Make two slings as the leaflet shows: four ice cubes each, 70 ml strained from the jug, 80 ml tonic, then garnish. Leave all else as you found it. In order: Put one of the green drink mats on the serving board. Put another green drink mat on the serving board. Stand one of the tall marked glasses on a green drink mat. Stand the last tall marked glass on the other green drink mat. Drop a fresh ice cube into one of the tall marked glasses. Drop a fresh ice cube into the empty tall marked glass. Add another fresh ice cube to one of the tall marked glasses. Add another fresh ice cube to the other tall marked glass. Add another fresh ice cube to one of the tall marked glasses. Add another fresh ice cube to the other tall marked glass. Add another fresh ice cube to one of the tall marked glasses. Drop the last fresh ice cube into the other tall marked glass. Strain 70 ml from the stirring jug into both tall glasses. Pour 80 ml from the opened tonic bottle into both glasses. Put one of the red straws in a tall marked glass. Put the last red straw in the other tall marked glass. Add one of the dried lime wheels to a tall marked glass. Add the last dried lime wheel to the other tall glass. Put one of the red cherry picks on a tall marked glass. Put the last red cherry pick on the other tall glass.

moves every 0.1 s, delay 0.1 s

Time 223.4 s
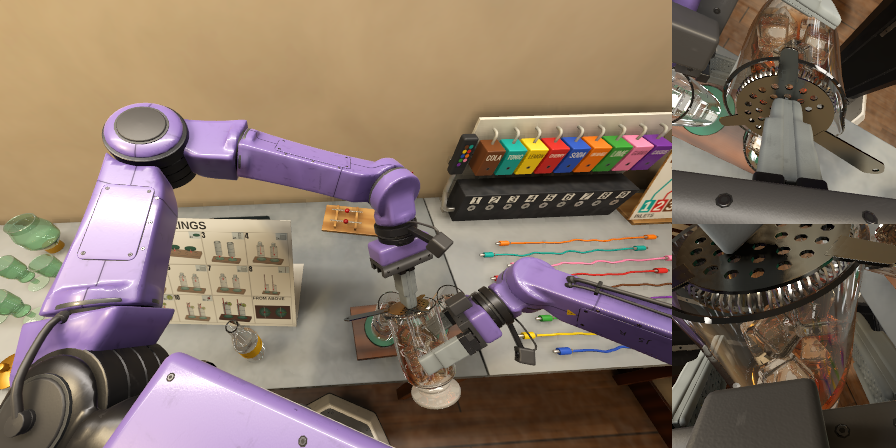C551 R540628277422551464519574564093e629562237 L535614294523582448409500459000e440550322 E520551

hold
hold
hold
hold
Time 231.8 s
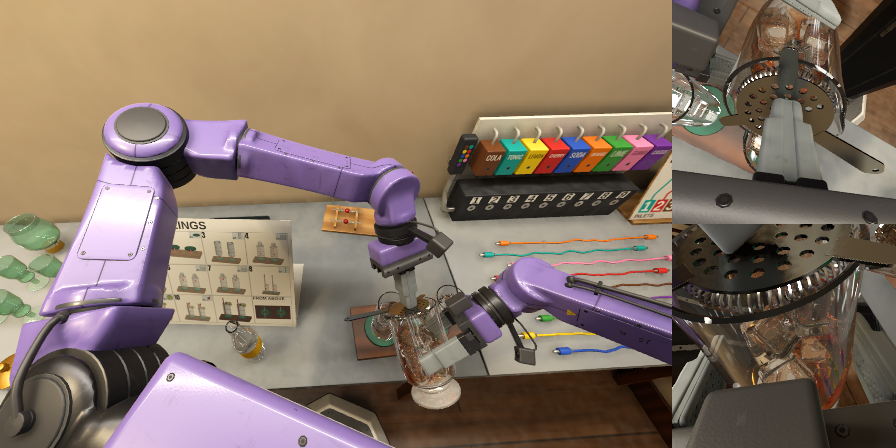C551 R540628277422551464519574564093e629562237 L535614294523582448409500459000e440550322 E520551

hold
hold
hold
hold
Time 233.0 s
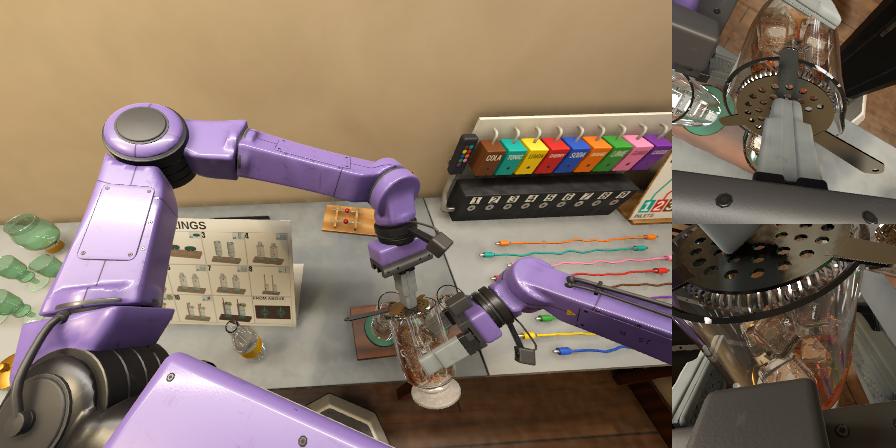C551 R540628277422551464519574564093e629562237 L535614294523582448409500459000e440550322 E520551

hold
hold
hold
hold
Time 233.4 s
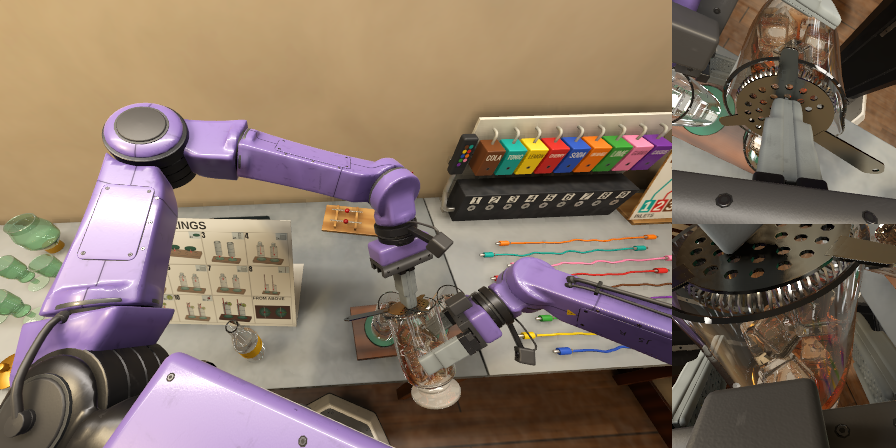C551 R540628277422551464519574564093e629562237 L535614294523582448409500459000e440550322 E520551

hold
hold
hold
hold
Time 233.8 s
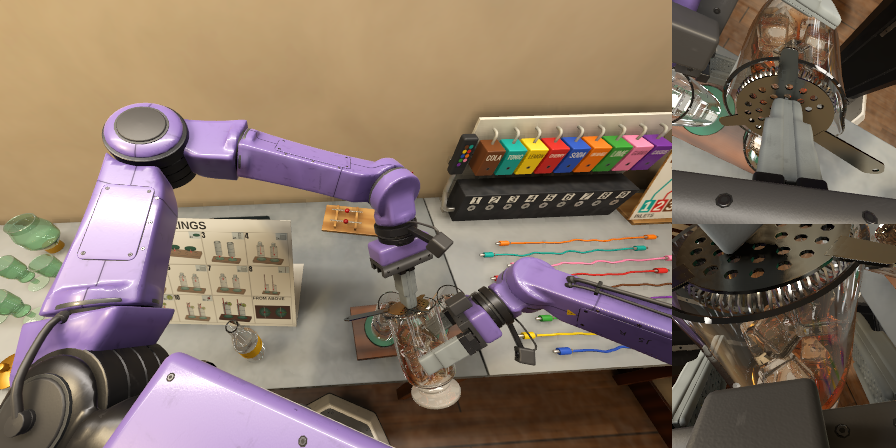C551 R540628277422551464519574564093e629562237 L535614294523582448409500459000e440550322 E520551

hold
hold
hold
hold
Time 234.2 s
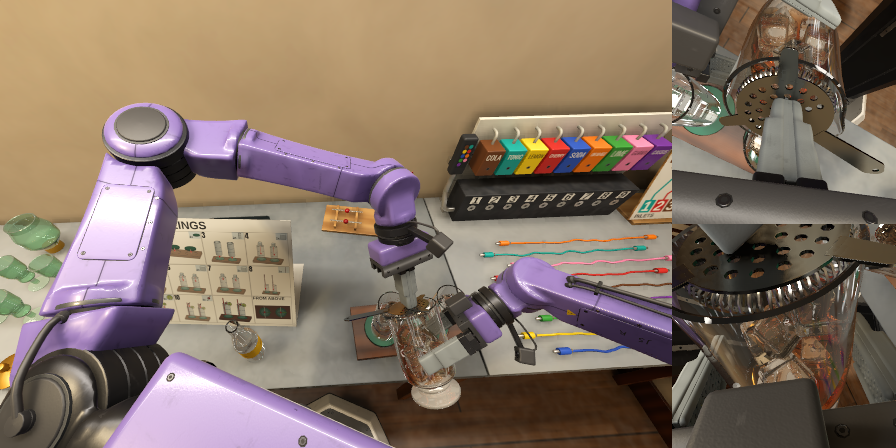C551 R540628277422551464519574564093e629562237 L535614294523582448409500459000e440550322 E520551

hold
hold
hold
hold
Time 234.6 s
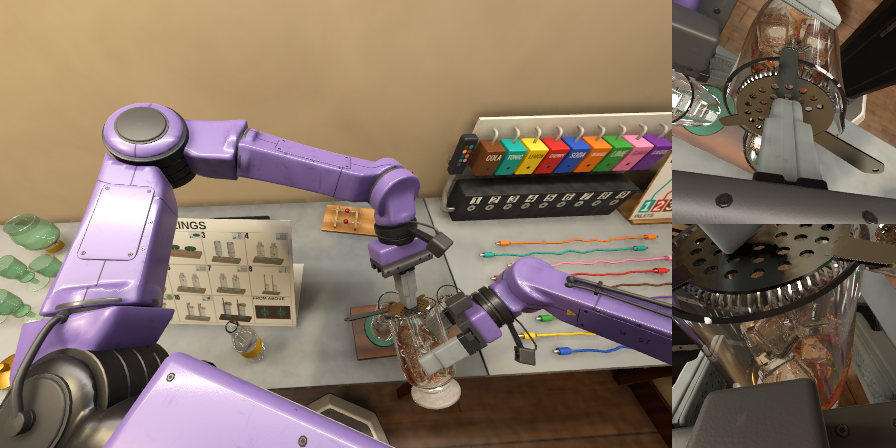C551 R540628277422551464519574564093e629562237 L535614294523582448409500459000e440550322 E520551

hold
R505498499 L504500499500502500500
R511498497500499500500 L510500498500503499500
R521498496 L521500496500502499500
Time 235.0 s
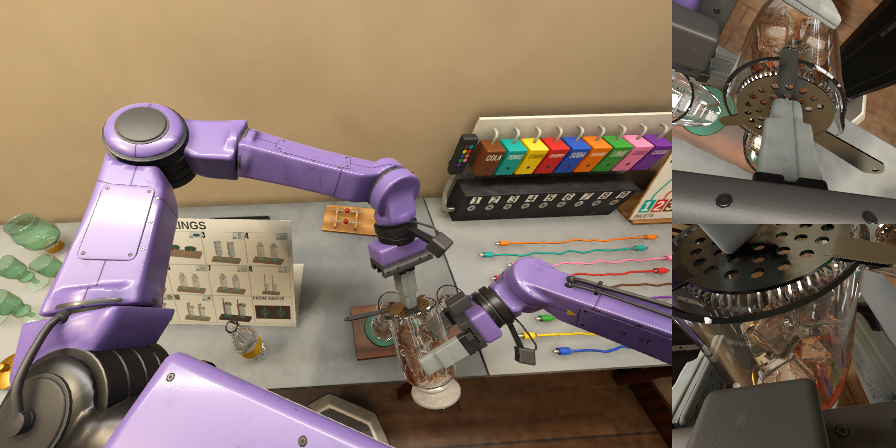C551 R540628277422551464519574564093e629562237 L535614294523582448408500460000e441550322 E520551

R530498495500499499500 L530500495500500500500
R538498497 L537500496
R541498499499499500500 L540500498500499500500e538499496
R542499502 L541499501e539502495
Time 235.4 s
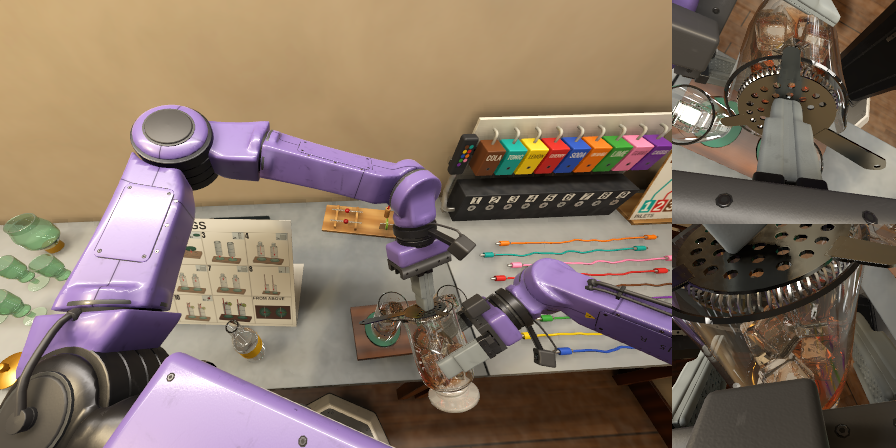C551 R549627276423552463519574565093e631562231 L544614293522582447408500461000e450551323 E520551

R541499505 L541499504e538502493
R539498508499500500500 L539499508e537507493
R536497510498500499500 L536499511
R530495510495500497500 L528500513
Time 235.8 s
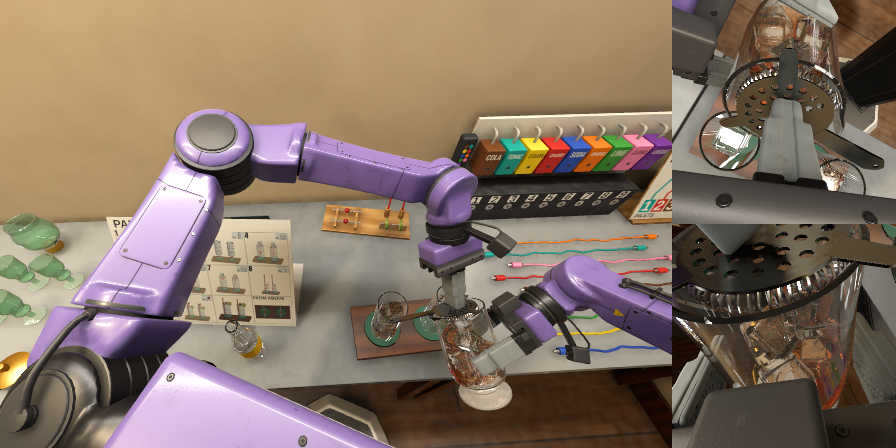C551 R565627277423551462518575564093e632562227 L560614295522582447408500461000e467553320 E520551

R522493510491500496500 L520500513
R513490507487500494500 L510501513
R506488505483500493500 L503501512
R501487503481500492500 L498503511
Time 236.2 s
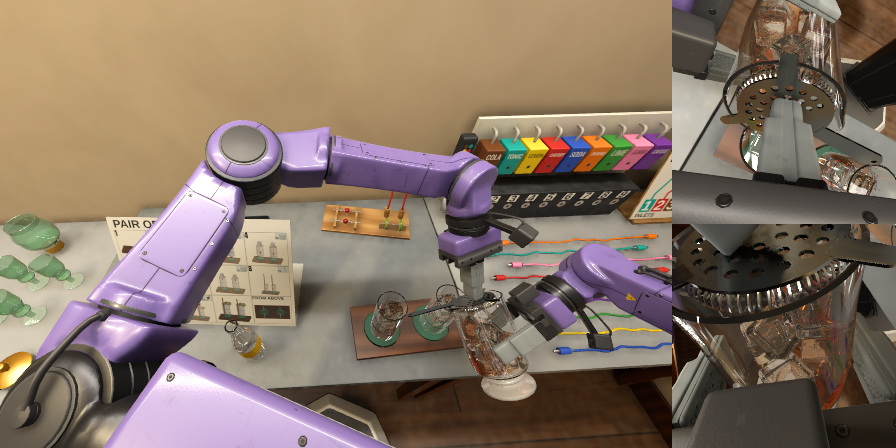C551 R572625280426551457523580555093e630559232 L566614299522582447408500461000e472555319 E520551

R499486503480500492500 L496503510
R498485504479500491500 L495503510
R498485505480500491500e487490526 L495503509
R498486504482499493500 L496502508
